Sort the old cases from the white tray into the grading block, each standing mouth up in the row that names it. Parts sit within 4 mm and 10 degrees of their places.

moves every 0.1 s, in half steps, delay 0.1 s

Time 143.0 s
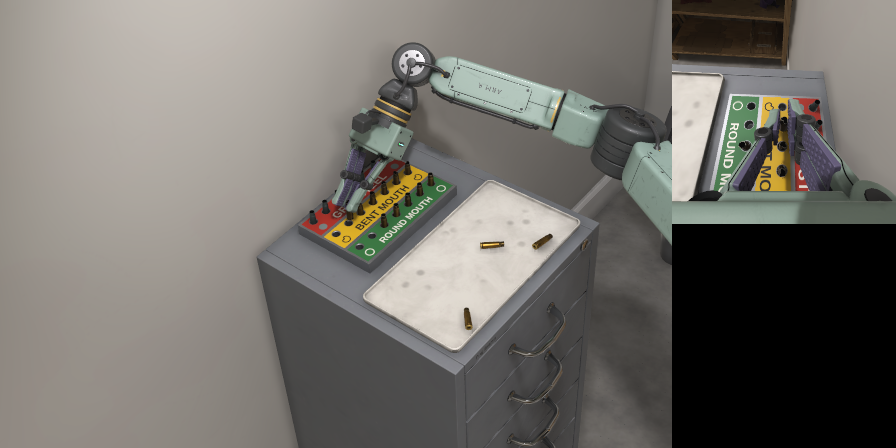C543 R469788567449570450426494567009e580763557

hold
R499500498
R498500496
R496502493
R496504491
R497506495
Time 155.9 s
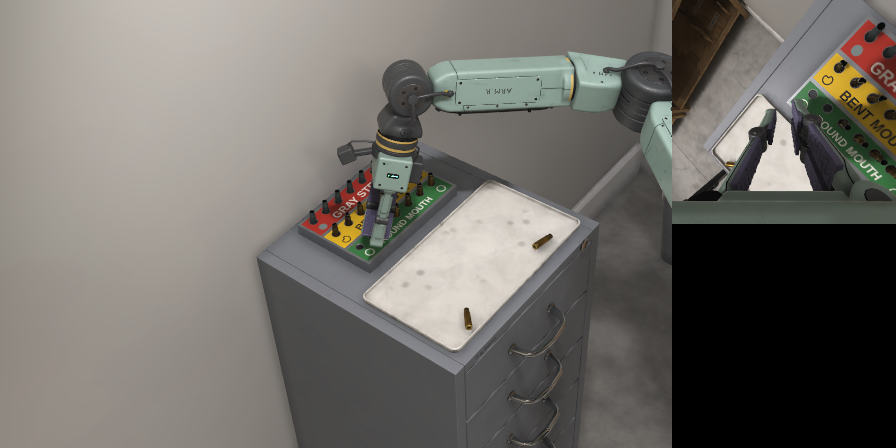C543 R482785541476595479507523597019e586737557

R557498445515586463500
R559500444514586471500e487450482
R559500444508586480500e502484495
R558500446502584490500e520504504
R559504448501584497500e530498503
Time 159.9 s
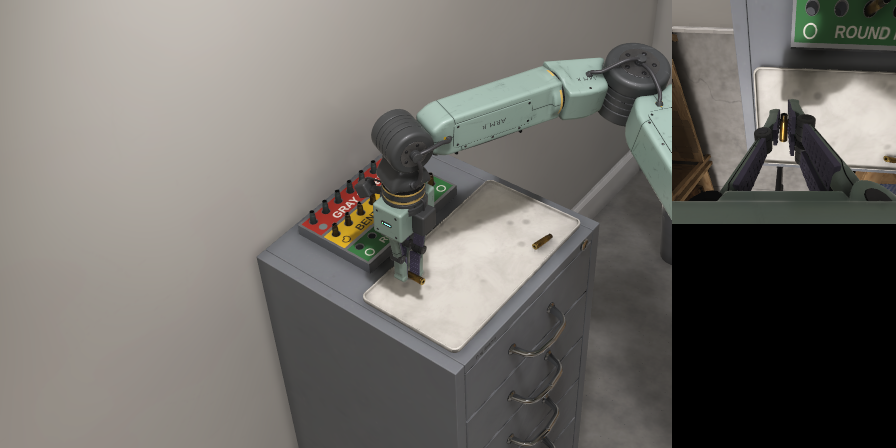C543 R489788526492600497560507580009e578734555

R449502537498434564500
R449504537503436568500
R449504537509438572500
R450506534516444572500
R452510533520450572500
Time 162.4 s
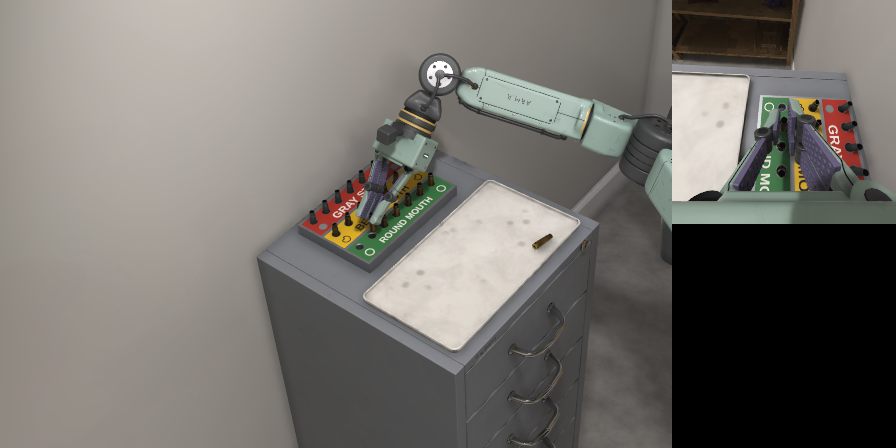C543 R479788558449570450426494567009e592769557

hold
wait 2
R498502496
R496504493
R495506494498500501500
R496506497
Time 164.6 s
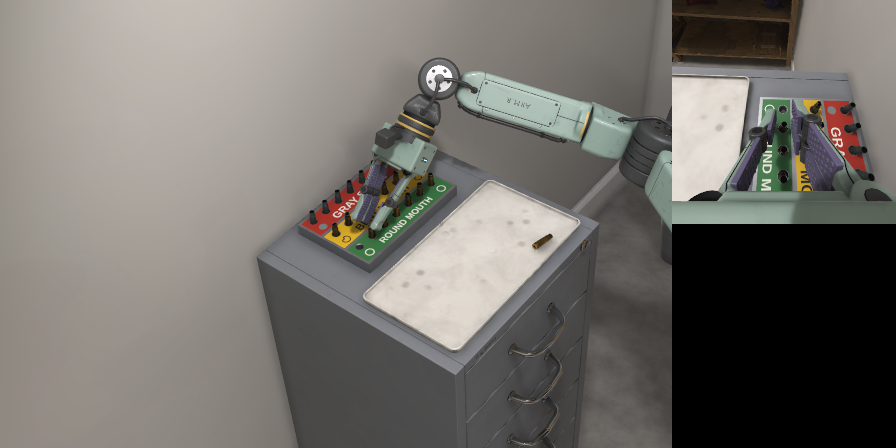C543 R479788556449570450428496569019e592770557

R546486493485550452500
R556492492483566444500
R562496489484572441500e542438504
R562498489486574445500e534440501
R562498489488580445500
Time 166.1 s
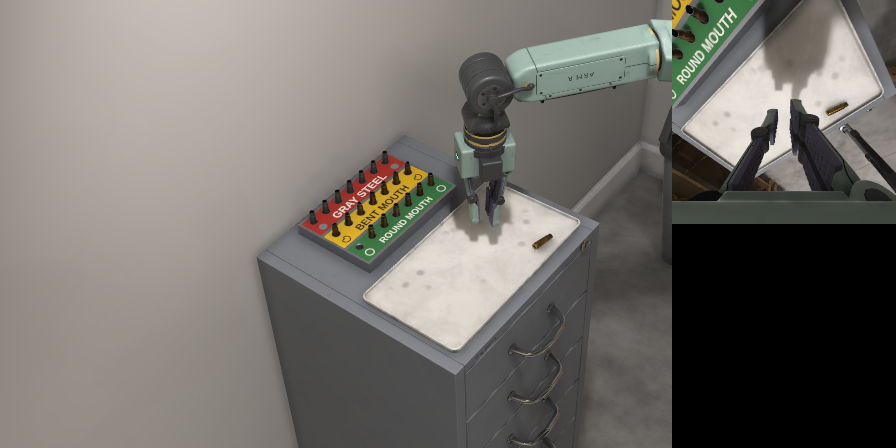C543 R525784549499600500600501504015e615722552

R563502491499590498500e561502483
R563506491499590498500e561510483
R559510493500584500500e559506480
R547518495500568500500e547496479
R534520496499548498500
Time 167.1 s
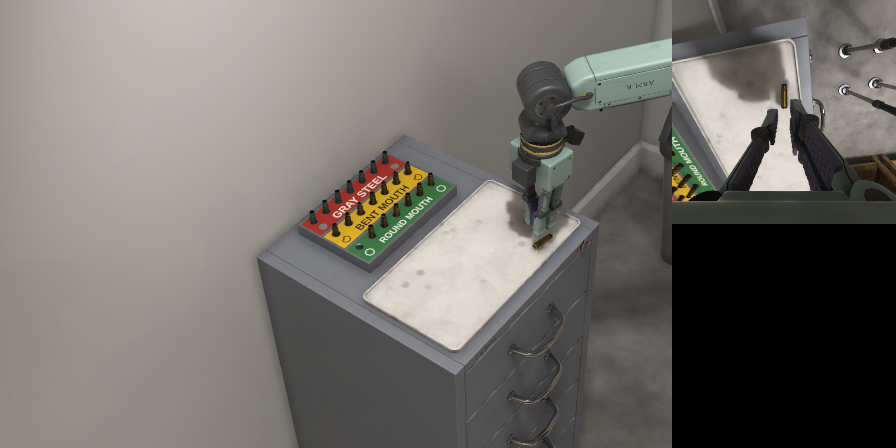C543 R545788546500600500561500421015e635723545

R498520501
R500536500
R500546500
R500544500
R500536500
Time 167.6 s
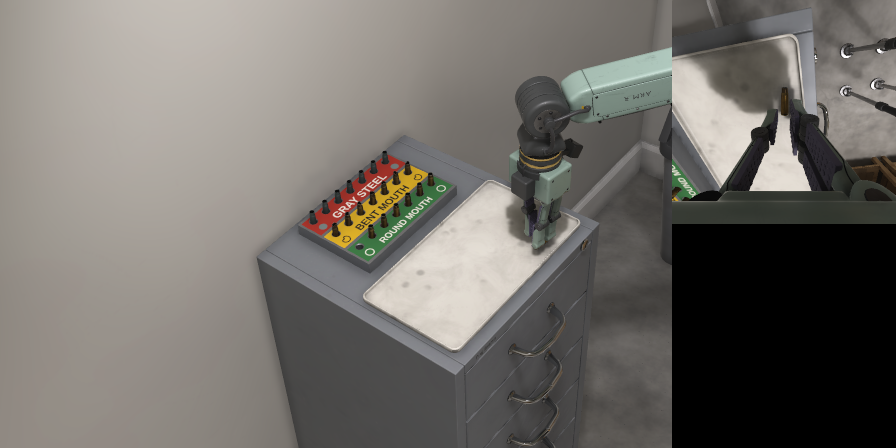C543 R544796547500600500561500421015e634725546

R500526500
hold
R500504500500500500493
hold
hold
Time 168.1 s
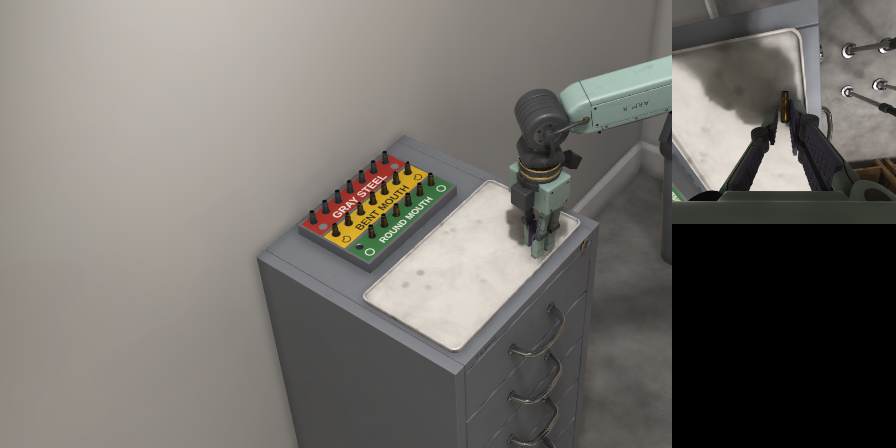C543 R544801547500600500561500421014e634727547

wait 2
R500500500
R499496503
R496496506
R493498508
R495502507
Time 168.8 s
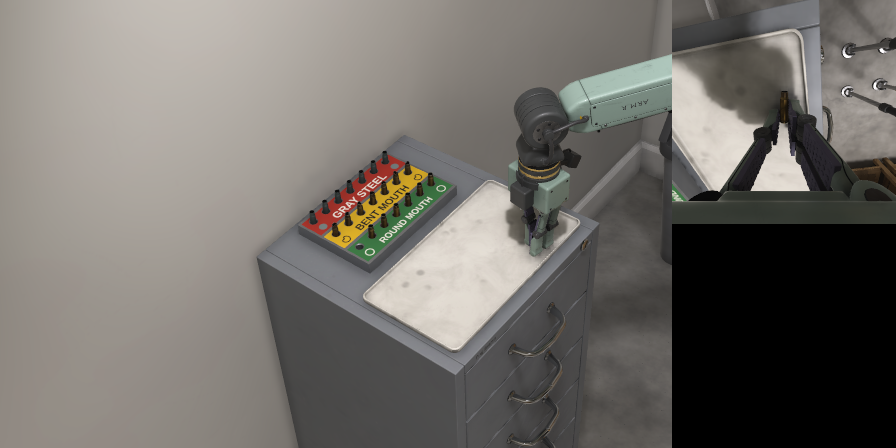C543 R544800547500600500561500421011e634727547

R497504504500500500505
hold
hold
hold
hold
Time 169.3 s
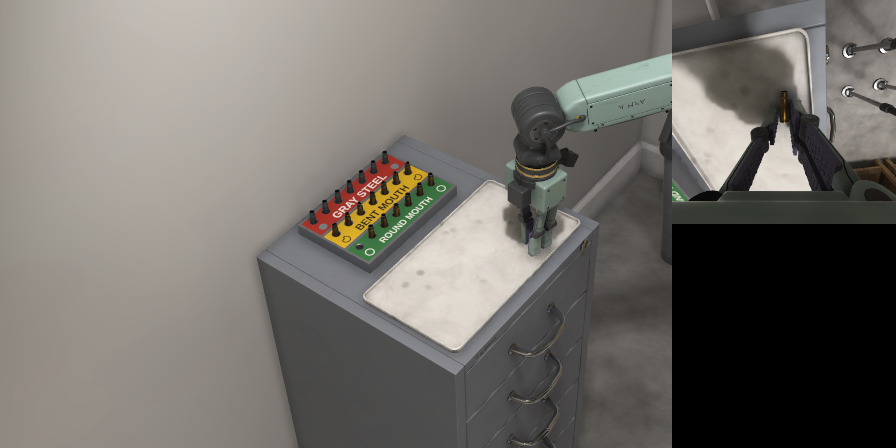C543 R543801548500600500561500421015e633727548

R503498501
R506496504
R521496516
R534498528
R527504522
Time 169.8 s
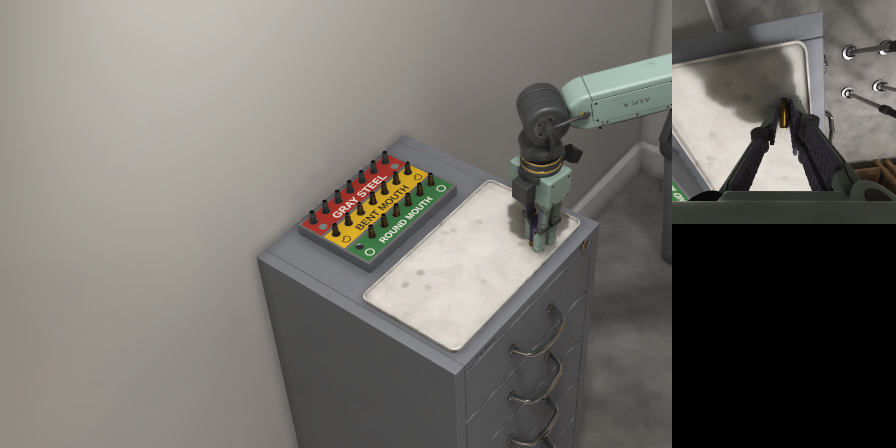C543 R546800550500600500561500421016e635727547

R511506508
R501506502
R500502500502500499493
hold
R500502500500500500500
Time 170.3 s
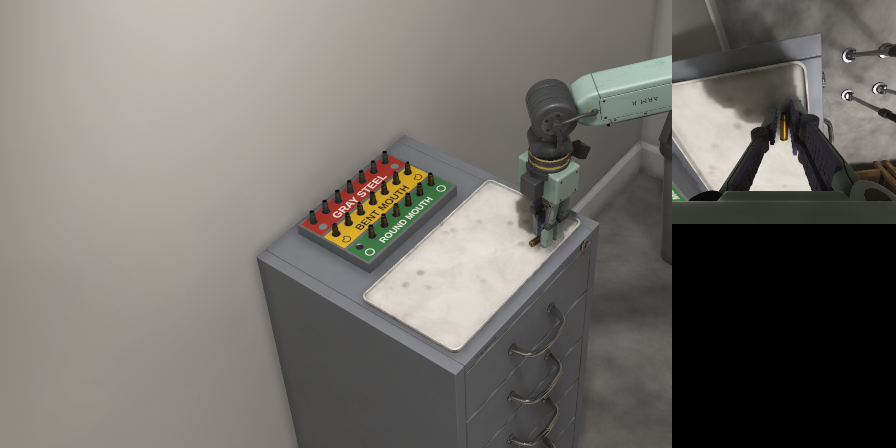C543 R549801552500600500561500421014e638728545

R500502500
R500498500
R495482498500494500497
R485462496500486500500
R459442494500462500500
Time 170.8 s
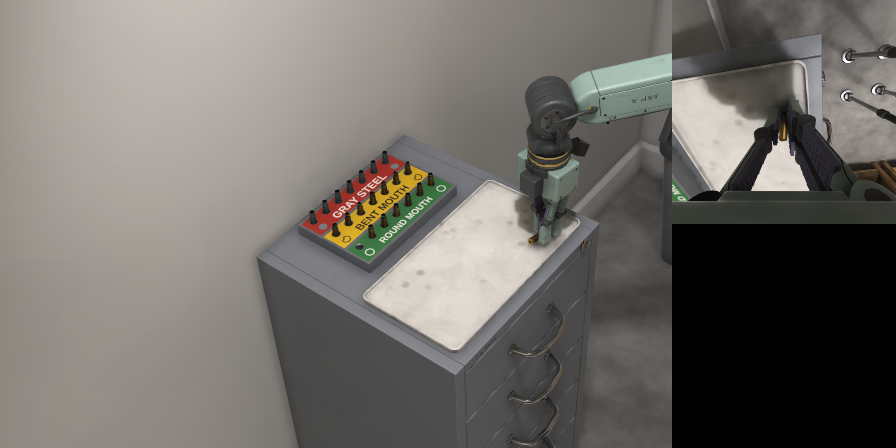C543 R548797552500600500565500424009e637726545

R433434491500438500500e437492527
R420454488500426500500
R418476487500420500500
R418492487500420500500
R415498486500420500500
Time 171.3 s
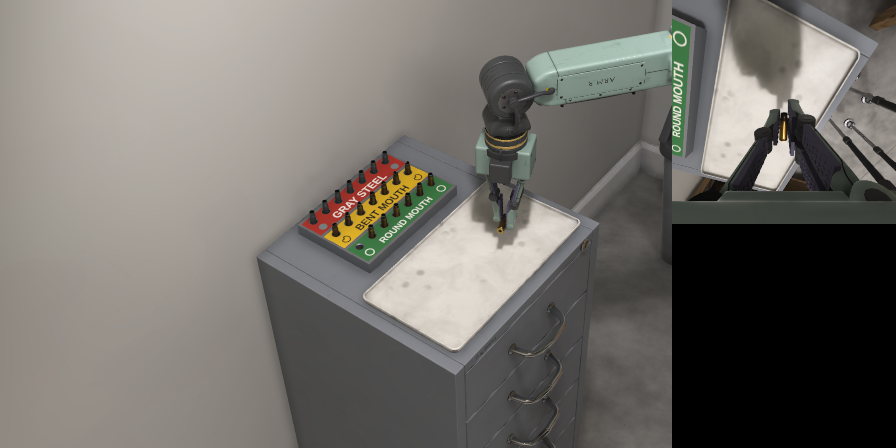C543 R530786549500600500596500473009e622726552

R418500487501420502500
R418500487501418506500
R420502486498420519500
R420502488496420533500
R421502490496420547500
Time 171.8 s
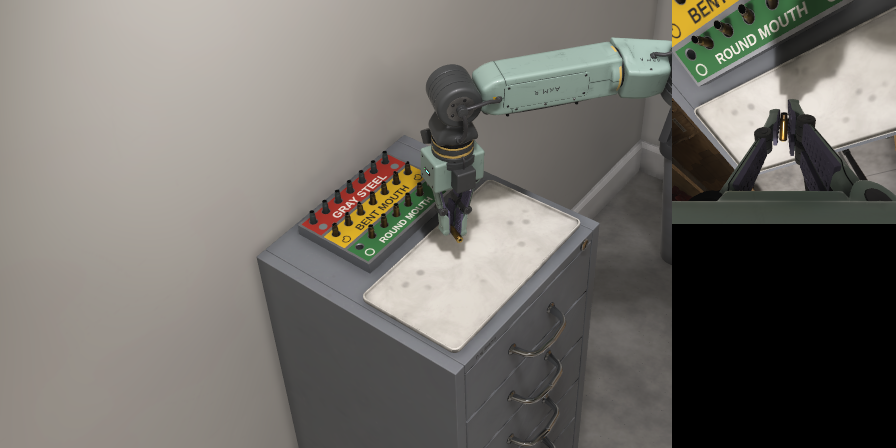C543 R508787546492600497589508545009e602732557

R424502491502422553500e514592511
R424502491508424556500
R424502491514426560500
R424502491520430562500
R424502491524434562500
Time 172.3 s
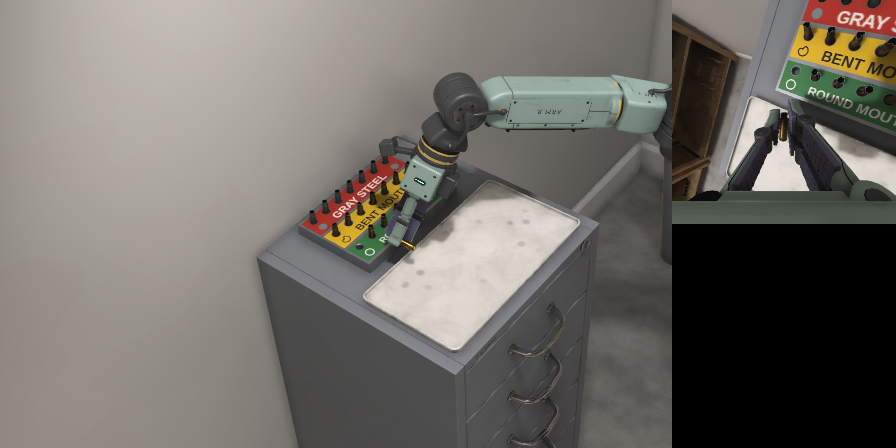C543 R487787543453587483527532591009e603754559

R421504490532438564500
R426504490534446564500
R443504493529460553500
R462502496521476537500
R479500499512488521500
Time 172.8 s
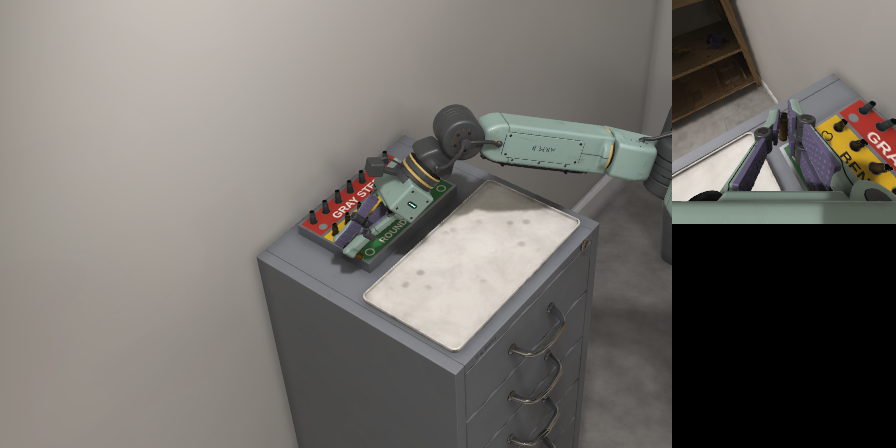C543 R469788541425561473470505595009e601777556

hold
R500498500
hold
R502502499
R503518501
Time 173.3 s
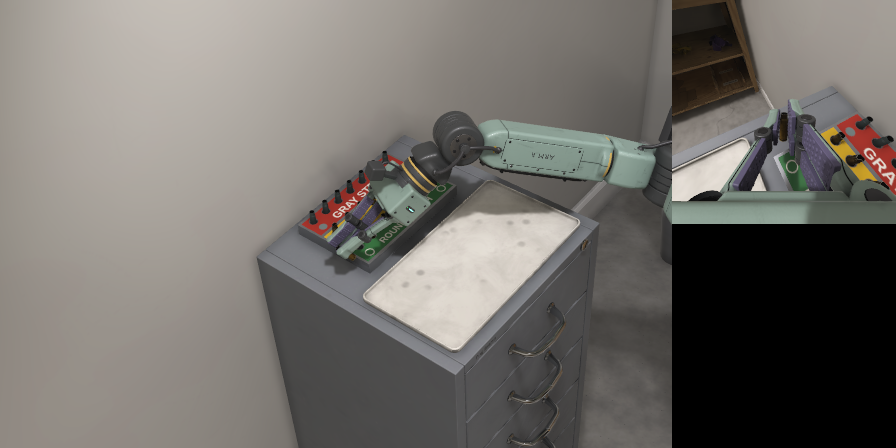C543 R467788540423557473466500594009e601780554

R505532502
R506528504499500498500
R508514503502500495500
R511502504505500488500
R514492506506500481500
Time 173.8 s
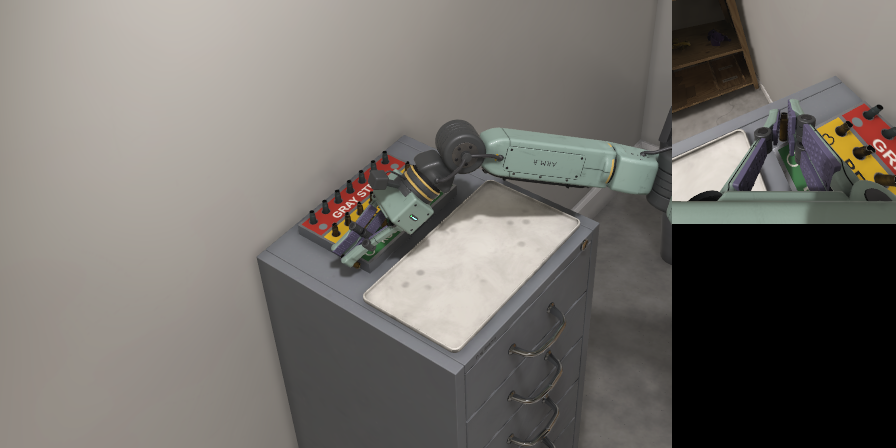C543 R469794541424560473466500594009e602782554

R515488508507500479500
R515490508506500481507
R512492505
R505490502503500496500
R500476500
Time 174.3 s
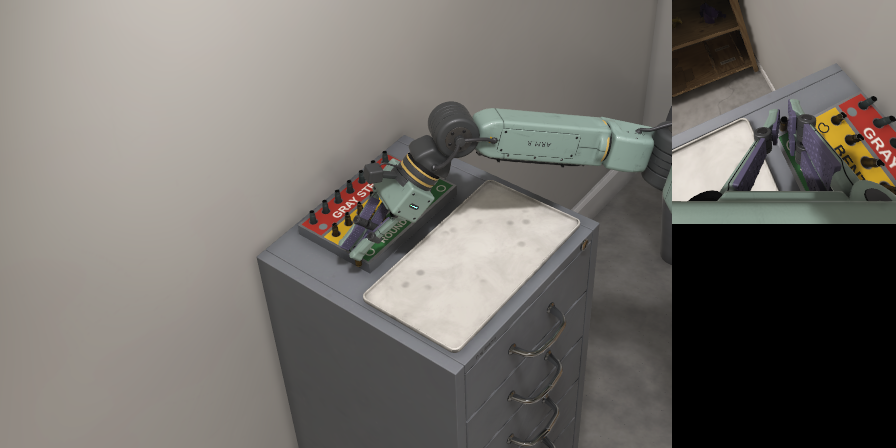C543 R472791542433570476466501594010e600772557

R497464504502494499490
R502474521504468498500
R506492539504442500500
R509508545503436505500
R508514538502444508500
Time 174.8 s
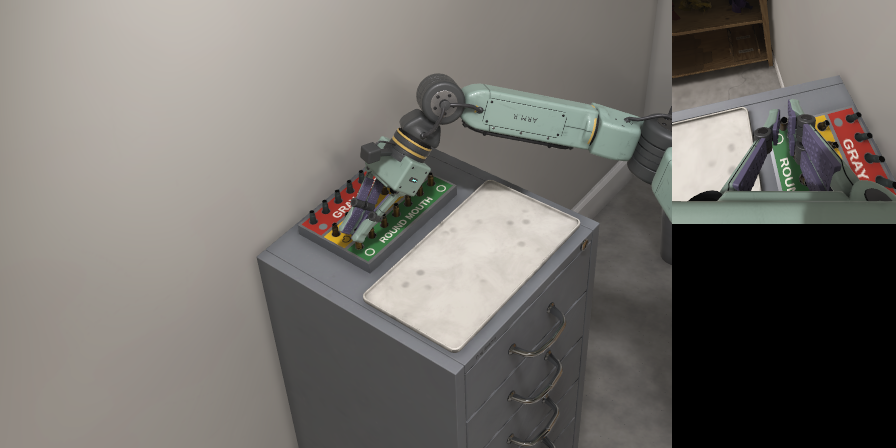C543 R473786548442571460442498581009e595769558

R504514522501466506500
R502508508
hold
hold
hold
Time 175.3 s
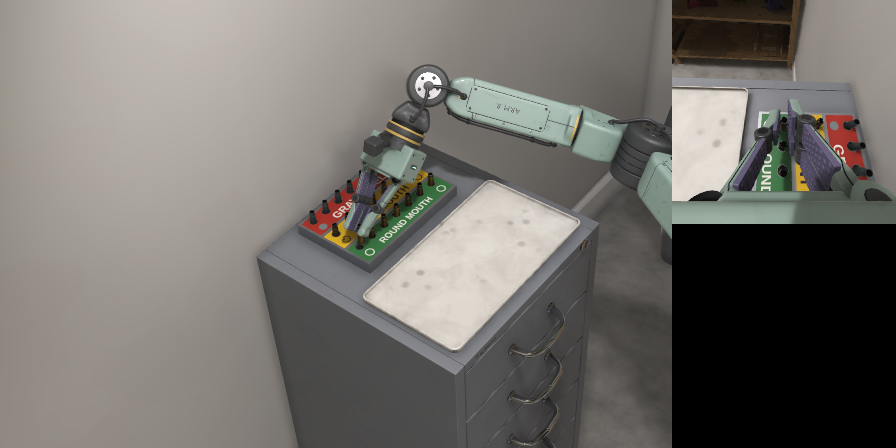C543 R474788552449570449426495568009e588770557

hold
R496502497
R494502492
R494504492
R498506496
R500510500
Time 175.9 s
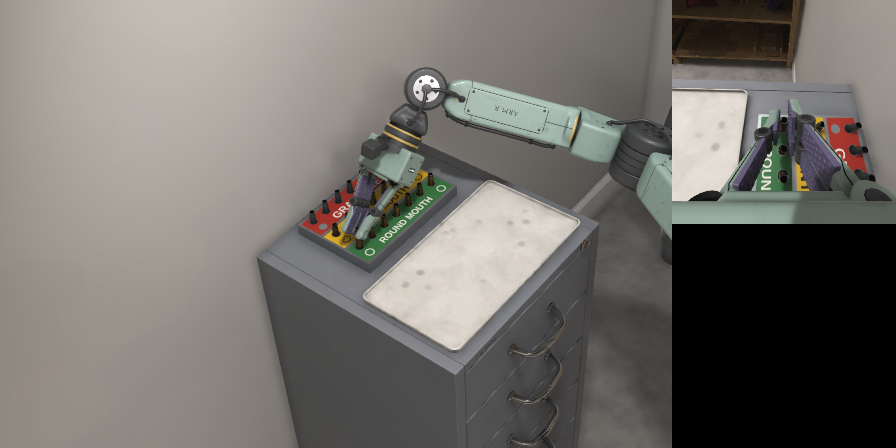C543 R473789551449570450426495568009e587770557

R500512500
R500512500
R500512500
R500510500
R500506500502500499510
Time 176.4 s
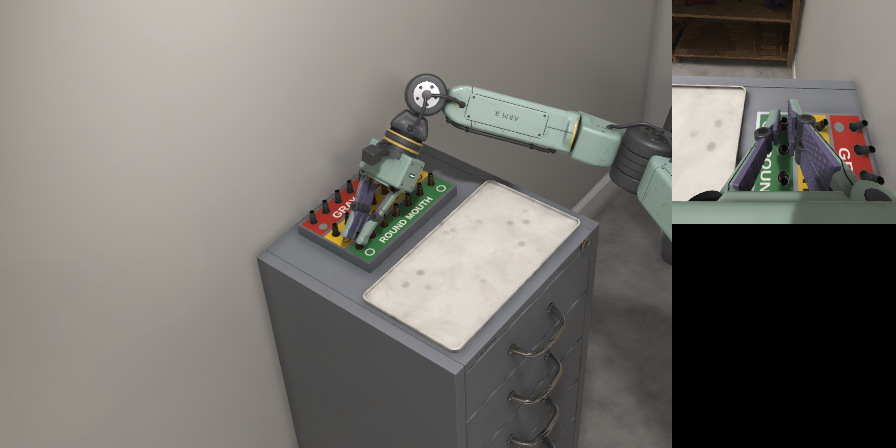C543 R473792551449570449426495568009e588772556

R500502500
R500502500
hold
hold
hold
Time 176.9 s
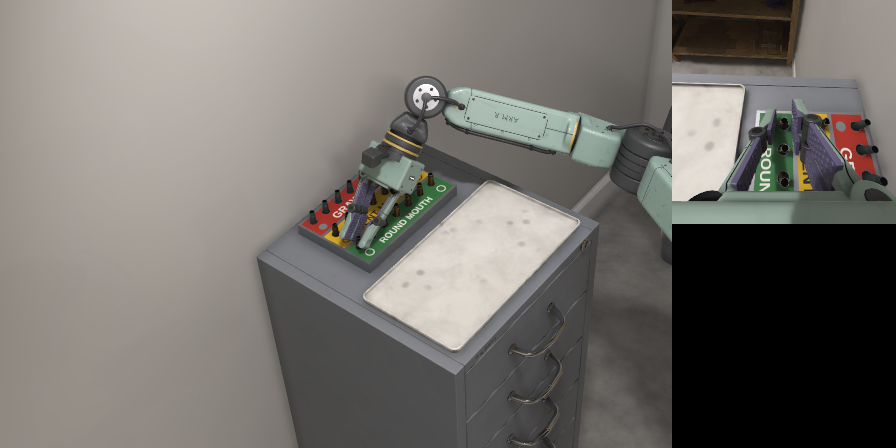C543 R473793551449570450426495568019e588772556

R513478513509500491500
R527456527519500479500
R539436539528500471500
R547428546534500465540
R551422548538500463540
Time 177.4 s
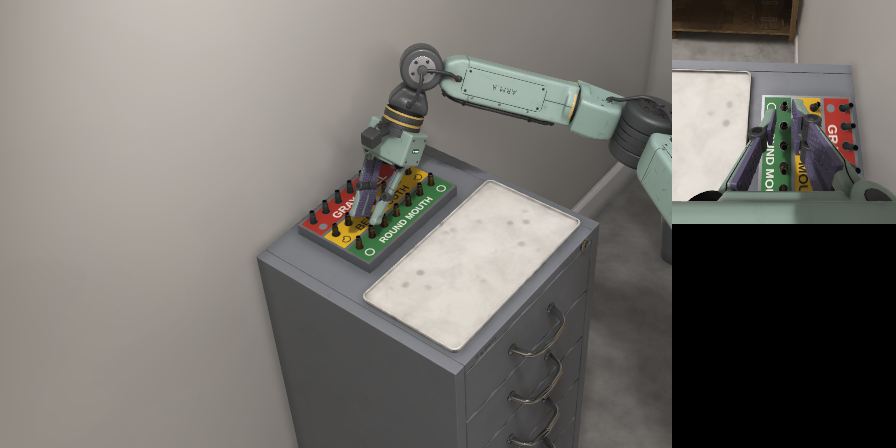C543 R479783557462584462426497567019e587760558

R554420549539498461540
R552420550539500461540
R547424546536500464539
R538436537528500471500e479410472
R526450525521500479500e483430475
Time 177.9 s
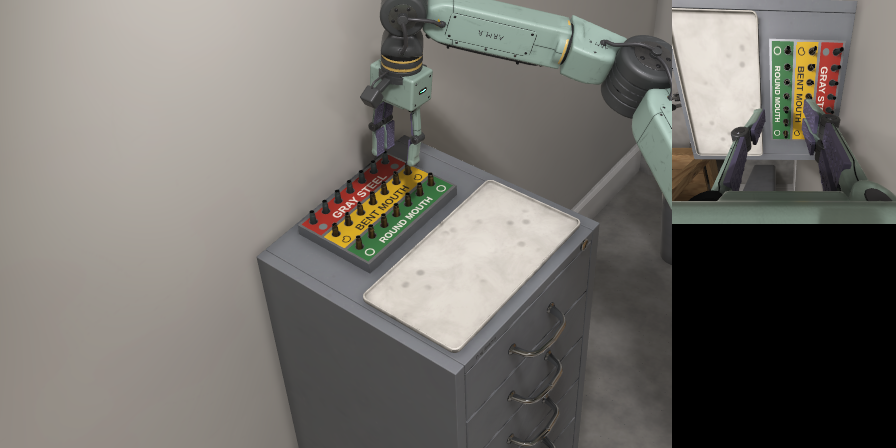C543 R493762569493600493425499566053e582731555

R513474513e489464487
R504492504504498496500e496488496
hold
R499500498500500500500
R500500500
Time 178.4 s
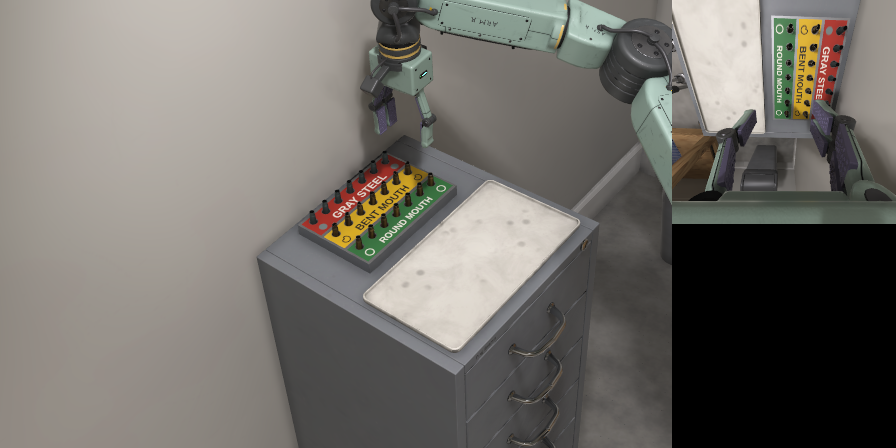C543 R495757572500600500425500566070e579721552

hold
hold
hold
hold
hold
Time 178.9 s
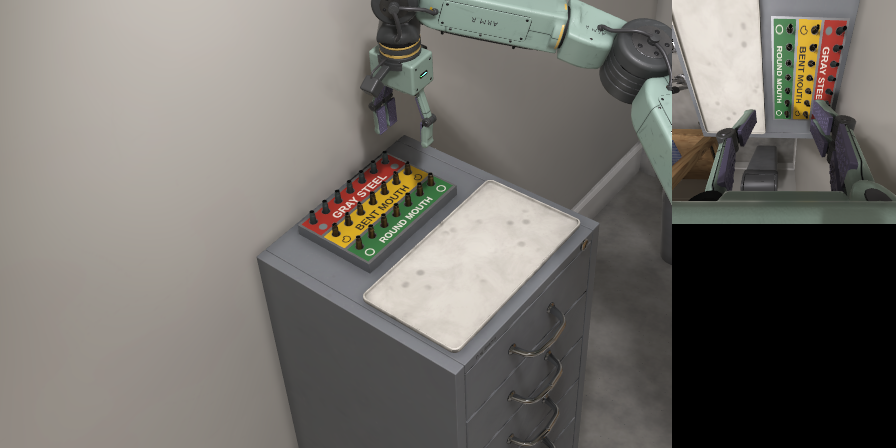C543 R495757572500600500425500566070e580722552

hold
hold
hold
hold
hold
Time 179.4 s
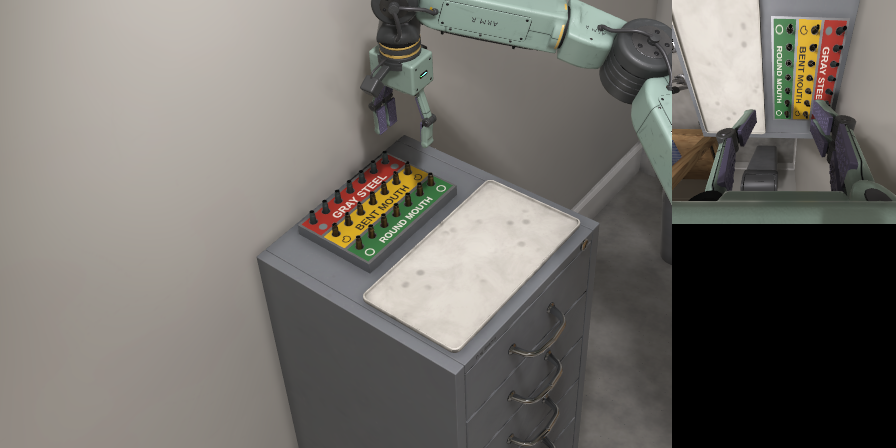C543 R495757572500600500425500566070e580722552

done
